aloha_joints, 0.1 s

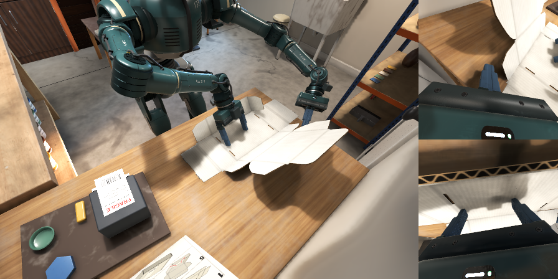R joints 97 22 -117 111 51 -66 99, 488 -48 18, 55 4 -83, -8 100 0, 99. L joints 62 43 -68 63 -57 49 -68, 636 197 31, 39 -75 -54, -89 -46 0, 0. Torso joints 374. Base. Camera 763 -486 610, -43 45 -78, 67 74 5
[1.086, 0.744, -1.183, 1.104, -1.003, 0.852, -1.185, 0.00, 1.697, 0.381, -2.038, 1.932, 0.890, -1.149, 1.722, 0.90, 0.374, 0.000, 0.000, 0.000]

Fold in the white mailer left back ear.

[1.088, 0.740, -1.183, 1.097, -1.000, 0.856, -1.185, 0.00, 1.686, 0.367, -2.050, 1.916, 0.905, -1.143, 1.700, 0.91, 0.374, 0.000, 0.000, 0.000]
